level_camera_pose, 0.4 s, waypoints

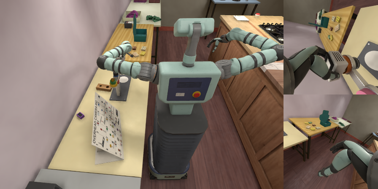R 548 595 1125, -40 91 -5, -13 -1 99, 71, tips 13 -3 105, 17 81 105, 3 81 105. L -194 733 1232, -49 87 6, -9 1 -100, 51, tips 8 -9 104, 15 -72 105, 2 -73 106. Base. Camera 1762, -1 70 71, 100 1 0
R637649531460591495487499599071t500500500i500500500m500500500 L451683558451587506491501400051t500500500i500500500m500500500 B500500500

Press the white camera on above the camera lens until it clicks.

R636649532460591495487500599072m500501500 L451682558452587504490499401037t508458487i502528495m502518497
